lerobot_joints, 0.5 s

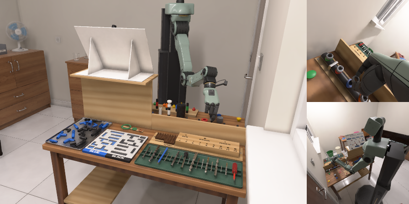R joints -6 28 89 -11 -83 16, 744 52 91, -1 -1 -100, 98 -21 -1, 9, tips 20 38 148, 21 78 150, 8 54 75, -13 52 68. Torso joints 610. Base. Camera 1927 -451 642, -93 13 -35, 13 99 2
{"j1.pos": -6.4, "j2.pos": 28.2, "j3.pos": 89.5, "j4.pos": -11.3, "j5.pos": -82.8, "j6.pos": 16.0, "grip.pos": 8, "thumb_x.pos": 19.5, "thumb_y.pos": 38.0, "thumb_z.pos": 148.2, "index_x.pos": 20.8, "index_y.pos": 78.0, "index_z.pos": 150.1, "middle_x.pos": 8.4, "middle_y.pos": 54.1, "middle_z.pos": 75.4, "ring_x.pos": -13.4, "ring_y.pos": 51.9, "ring_z.pos": 67.6, "t1.pos": 610.4, "forward.pos": 0.0, "left.pos": 0.0, "turn_left.pos": 0.0}

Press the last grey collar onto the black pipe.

{"j1.pos": -6.6, "j2.pos": 26.0, "j3.pos": 90.3, "j4.pos": -12.0, "j5.pos": -79.3, "j6.pos": 16.7, "grip.pos": 0, "thumb_x.pos": 20.5, "thumb_y.pos": 48.7, "thumb_z.pos": 145.1, "index_x.pos": 22.4, "index_y.pos": 66.4, "index_z.pos": 147.1, "middle_x.pos": 8.4, "middle_y.pos": 53.3, "middle_z.pos": 76.0, "ring_x.pos": -13.4, "ring_y.pos": 52.0, "ring_z.pos": 67.6, "t1.pos": 610.5, "forward.pos": -0.2, "left.pos": 0.0, "turn_left.pos": 0.0}
